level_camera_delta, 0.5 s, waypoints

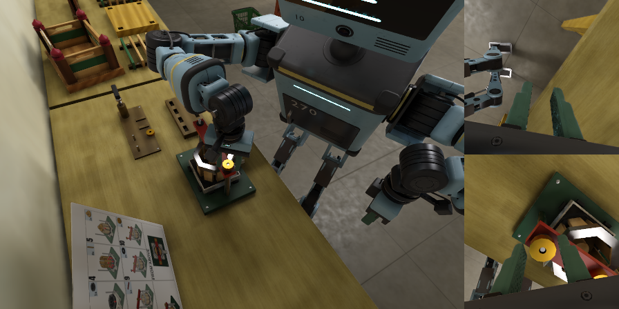R 6 559 403, 0 100 0, -97 0 23, 40. L 363 584 269, 0 100 0, -68 0 -73, 24. Base. Camera 1566, 2 79 61, 100 -3 0

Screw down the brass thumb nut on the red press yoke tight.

R500500500500446500500 L500500500 B500500500
